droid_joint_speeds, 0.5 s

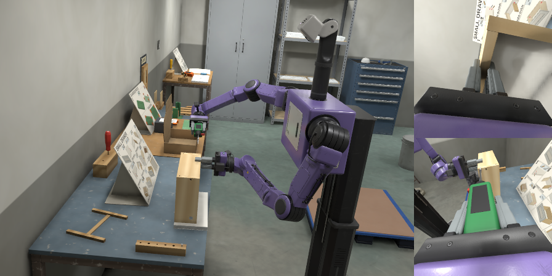R joints 93 65 47 54 146 121 -166, 486 -421 239, 3 97 -23, 100 -3 0, 46. L joints 17 2 111 95 -93 80 -32, 493 -93 210, 100 -5 1, 1 0 -100, 14. Torso joints 826. Base. Camera 565 1487 878, -6 -94 -33, -100 4 7

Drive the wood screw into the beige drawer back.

[-0.34, -0.07, 0.40, 0.01, 0.04, -0.27, 0.17, 0.62, -0.03, -0.02, 0.02, -0.01, -0.02, -0.01, 0.00, 0.24, 0.000, 0.000, 0.000, 0.000]
